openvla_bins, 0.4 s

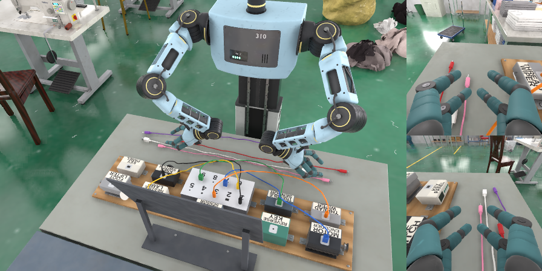R -132 20 1416, -80 22 57, 29 -69 67, 44, tips 18 -30 131, 19 30 132, -19 13 131, -19 -13 131. L 439 133 1248, 86 49 13, -29 68 -67, 44, tips 19 30 131, 19 -30 131, -19 -12 131, -19 13 131. Base. Camera 1085, -7 -71 -70

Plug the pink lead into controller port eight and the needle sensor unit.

122 131 151 130 122 132 100 128 128 128 128 128 128 128 128 128 128 128 128 127 130 147 125 136 122 100 128 128 128 128 128 128 128 128 128 128 128 128 128 128 128
